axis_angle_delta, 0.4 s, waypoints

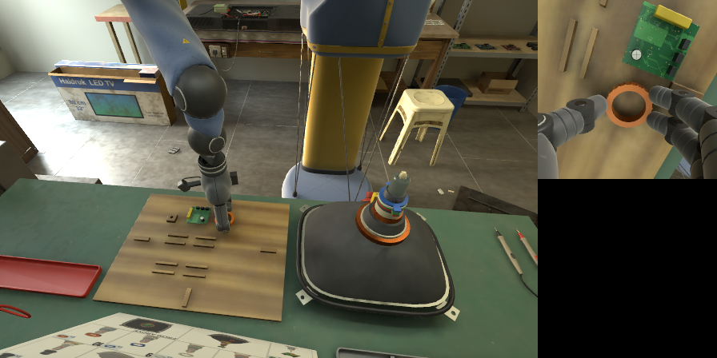R 767 -392 34, -1 0 -100, -95 -30 1, 43, tips 0 -33 176, 15 32 178, -15 33 178. Base. Camera 1207 -216 625, -71 -9 -70, -11 99 -1

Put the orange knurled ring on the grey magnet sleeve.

position: 1.1 5.9 10.1; rotation: -0.15 -0.59 0.79 24.5; gripper: 2.9; thumb: 0.0 0.8 -0.2; index: 0.0 -0.5 -0.2; middle: 0.0 -0.5 -0.2
base: 0.0 0.0 0.0
